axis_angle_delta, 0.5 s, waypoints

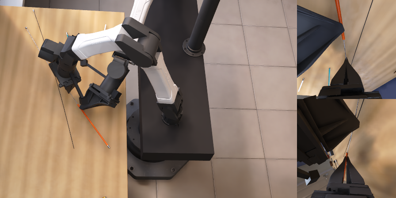R 365 260 46, 51 69 -51, -48 -26 -84, 4. L 417 191 28, 15 -15 -98, 85 52 5, 0. Camera 361 1029 1487, -14 -48 -86, -99 4 13

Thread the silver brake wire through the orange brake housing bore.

right position: 0.1 -0.1 0.0; rotation: 0.11 -0.75 -0.65 0.4; gripper: 0.1
left position: -1.8 2.8 0.6; rotation: -0.95 -0.12 -0.30 2.4
